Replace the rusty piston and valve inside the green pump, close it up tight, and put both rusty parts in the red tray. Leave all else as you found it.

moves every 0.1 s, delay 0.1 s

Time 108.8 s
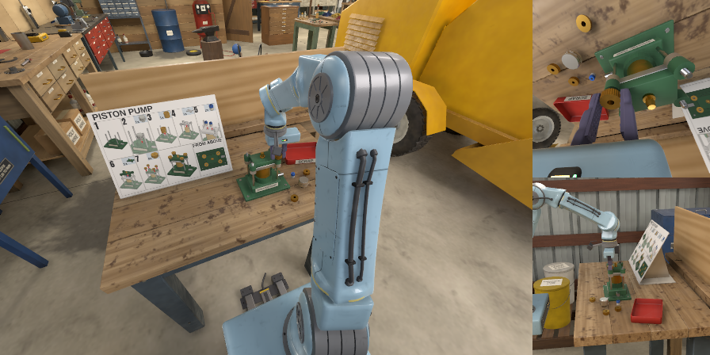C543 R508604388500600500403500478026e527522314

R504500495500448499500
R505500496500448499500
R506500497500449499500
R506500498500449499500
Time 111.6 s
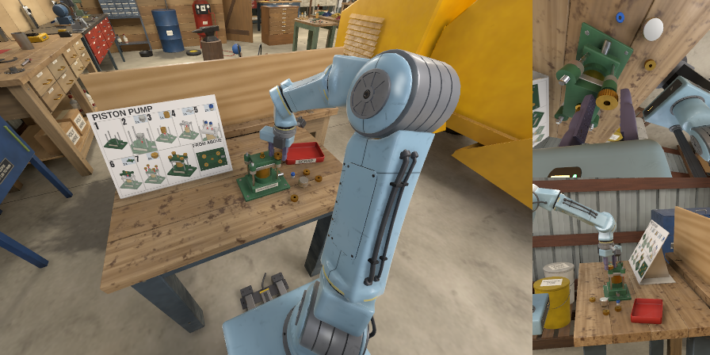C543 R515604386500600500587500450038e541522314

R494500496501549501500
R493500497500550500500
R492500499500551500500
R492500501500551500500
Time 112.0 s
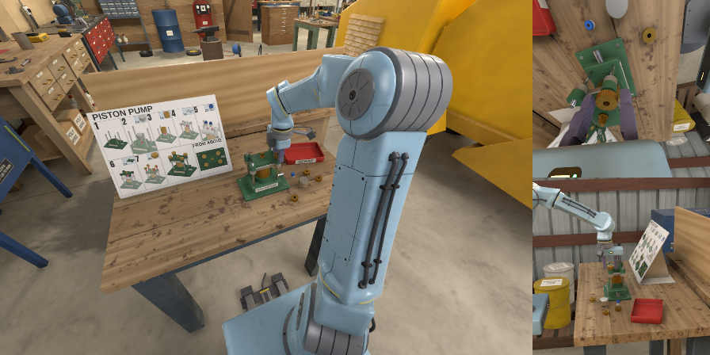C543 R512604384500600500520500402038e536521312

R492499501500550500500
R493500503500550500500
R494500504500550500500
R494500505500551500500
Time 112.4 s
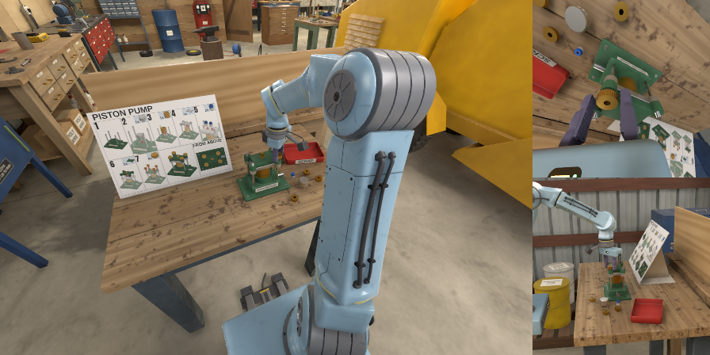C543 R509604385500600500447500415038e531521313

R495500506500551500500e495502505
R497500507500552500500
R499500508500552500500
R499500508501551501500
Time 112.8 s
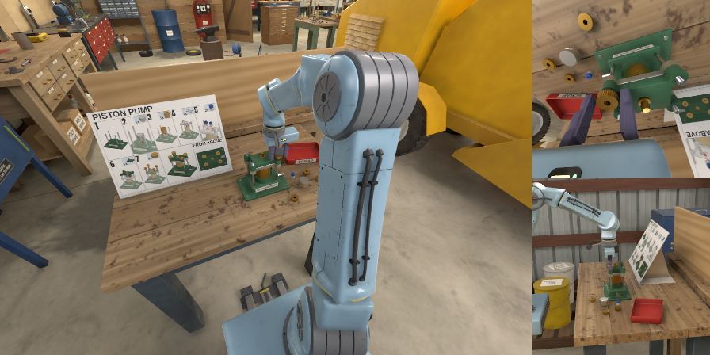C543 R507604388500600500402500478038e528522314

R502500509501553501500
R504500508500554500500
R505501507499555500500
R505500506500555501500
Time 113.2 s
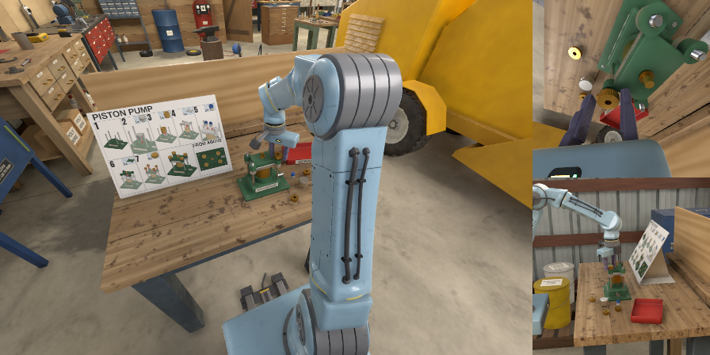C543 R507604391500600500416500554038e525523316

R507500504500555501500
R508500502500554500500
R508500501500554500500
R508500500500555500500
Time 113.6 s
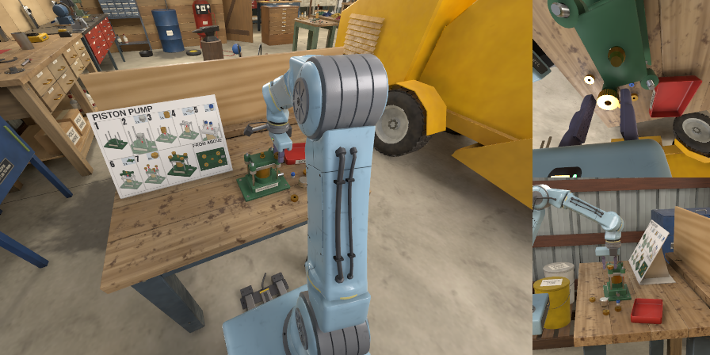C543 R510604393500600500483500599038e522523317

R508500498500555500500
R508500496500555501500
R507500494500554501500e498498494
R505500494500552500500e498498494
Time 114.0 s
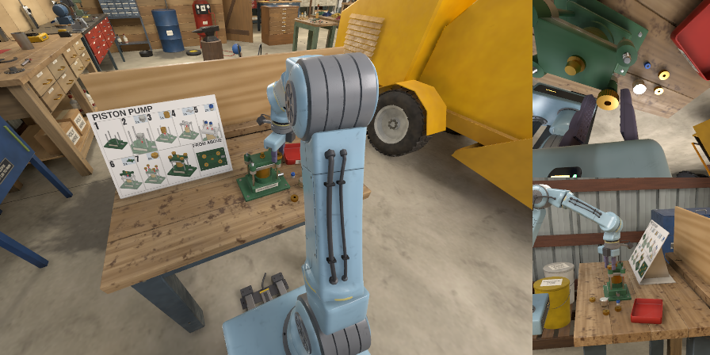C543 R514604392500600500562500579038e519523315

R503500494500551500500
R502500492500553500500
R501500493500546500500
R498500495500534500500
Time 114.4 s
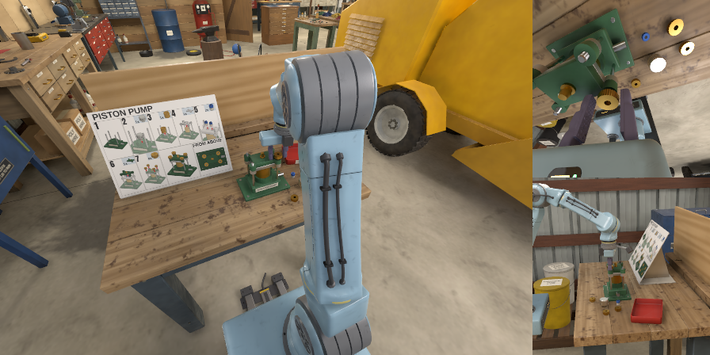C543 R515604389500600500599500511038e517522313

R497500498500522500481e490500497
R498500499500511500500
hold
hold
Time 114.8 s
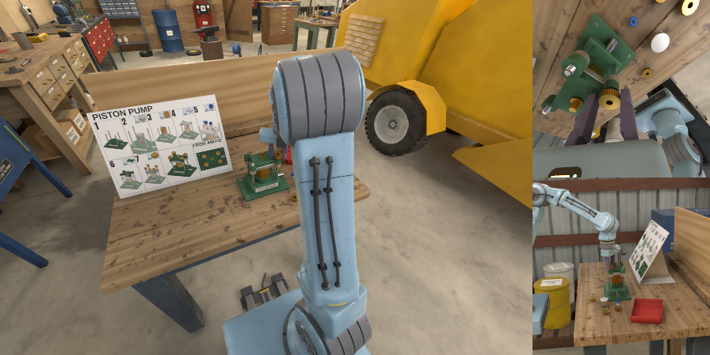C543 R515604388500600500597500475032e514522311

hold
hold
hold
hold
R501500502500481500500
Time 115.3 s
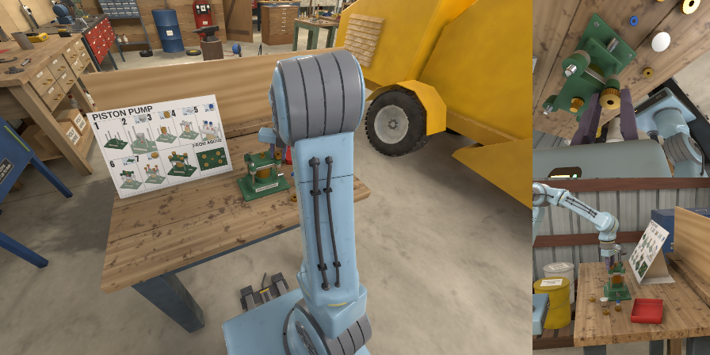C543 R514604388500600500597500474027e514522311

R500500504500462500500
R499500505500453500500
R498499506500450500500
R497499505500448500500
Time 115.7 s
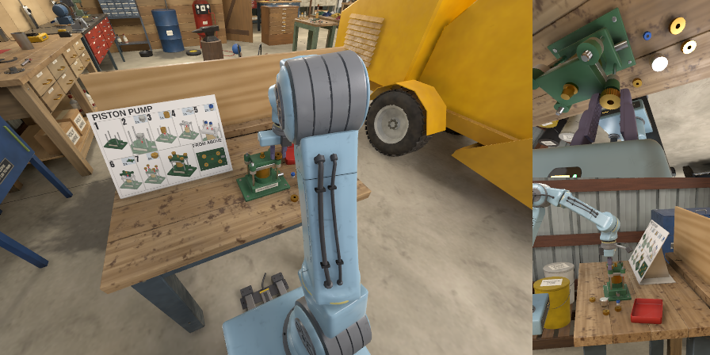C543 R514604390500600500596500529027e516522313

R496499505500446500500
R495499504500446500500
R494499503500447500500
R494499501500447500500
